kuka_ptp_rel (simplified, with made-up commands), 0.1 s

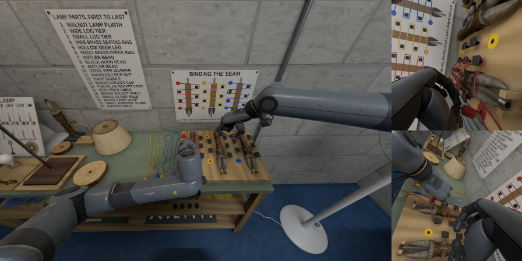R joints 97 84 -90 122 113 -44 -13, 529 -134 924, 0 0 -100, 45 89 0, 4, tips 17 32 108, 25 60 109, 6 44 75, -13 40 67. L joints 41 36 -67 120 -8 -97 40, 531 64 813, 37 53 -77, -90 42 -14, 0, tips 17 -39 107, 24 -51 108, 6 -45 64, -14 -43 56. Torso joints 522. Base. Head 0 40. Camera 135 0 1286, 77 0 -64, 0 -100 0

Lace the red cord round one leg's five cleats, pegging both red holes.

R: GRIP(3.8)
L: PTP_REL {A1 0.01, A2 0.08, A3 0.09, A4 -0.12, A5 0.07, A6 0.20, A7 -0.04}
L: GRIP(0.3)
